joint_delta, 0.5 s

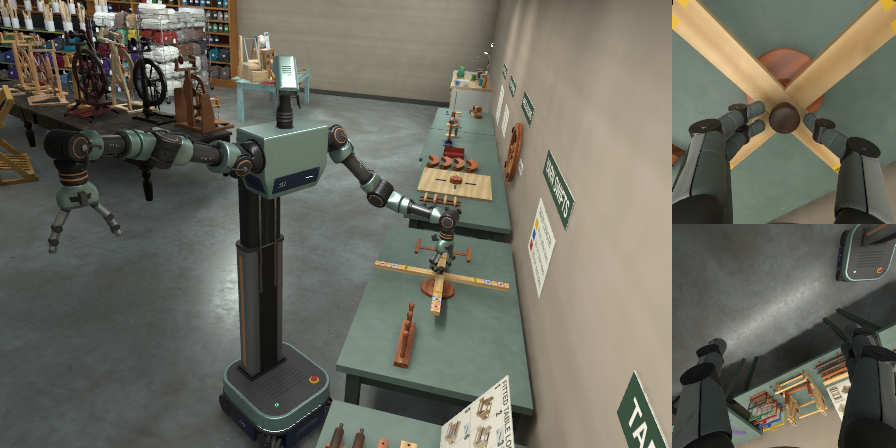R joints -16 113 23 -66 104 29, 262 -811 595, 0 0 -100, 0 100 0, 126, tips 0 -75 146, 12 74 147, -12 74 147. L joints 27 30 55 26 -86 -124, 523 496 115, 0 0 -100, 30 95 0, 42, tips 0 31 145, 12 -29 147, -12 -29 147. Torso joints 881. Base. Camera 1415 -1146 1170, -62 66 -43, 71 70 5

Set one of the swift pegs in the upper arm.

R482503487514499493500 L492491619493403551494t500497499i500502500m500502499 B500500500
